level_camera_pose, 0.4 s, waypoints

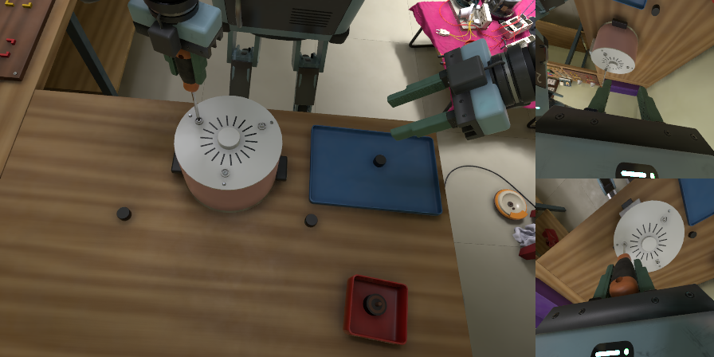R -96 447 377, 1 100 0, 93 -1 -38, 33. L 217 406 279, -71 71 4, -6 -1 -100, 46. Base. Camera 730, 6 92 40, 100 -7 0
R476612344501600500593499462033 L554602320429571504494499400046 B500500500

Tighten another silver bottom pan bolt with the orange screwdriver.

R476613344500600499527499404000
